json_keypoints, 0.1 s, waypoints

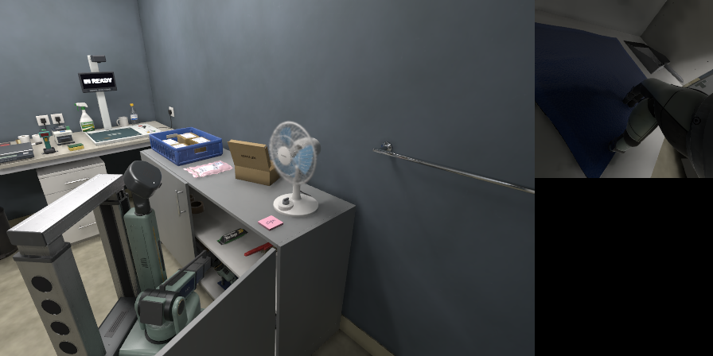R 200 541 119, -2 -4 -100, 94 -34 -1, 80, tips 15 -1 124, 21 95 125, 4 95 125, -12 95 122. Camera 564 -830 1479, -8 91 -40, 100 9 0
{"arm": {"points": [203.4, 545.0, 239.1, 153.4, 557.5, 119.7, 247.6, 523.7, 118.7], "thumb": [15.0, -0.5, 124.2], "index": [21.0, 94.5, 124.9], "middle": [4.0, 94.7, 125.3], "ring": [-12.5, 94.8, 121.6]}}

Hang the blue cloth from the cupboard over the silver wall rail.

{"arm": {"points": [203.4, 545.8, 229.0, 153.3, 557.2, 109.6, 247.9, 523.9, 108.8], "thumb": [15.1, -0.8, 124.2], "middle": [4.0, 95.0, 125.3], "ring": [-12.5, 94.6, 121.7]}}
